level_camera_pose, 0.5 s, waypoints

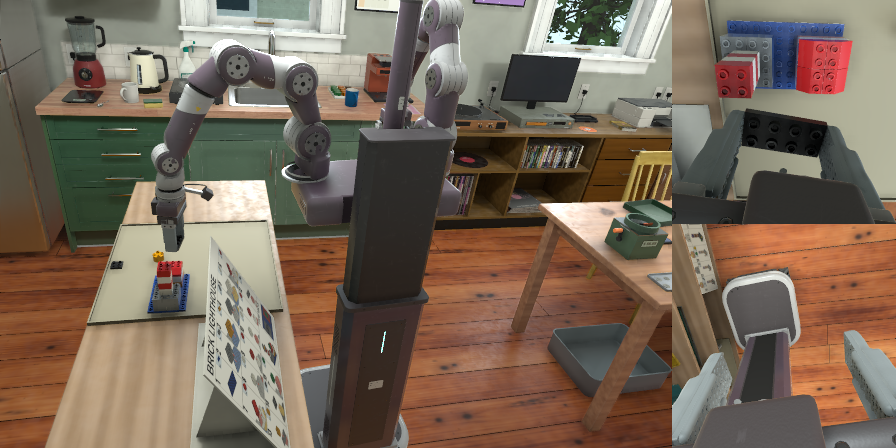R 238 563 1558, 0 100 0, 96 0 28, 94. L -363 686 1059, -1 100 0, -3 0 100, 63. Base. Camera 866, 4 50 87, 100 -8 0
R559641639500600500596500528094 L409671515499600500497500600063 B500500500

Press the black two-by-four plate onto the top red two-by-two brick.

L405674502499600500482500598053
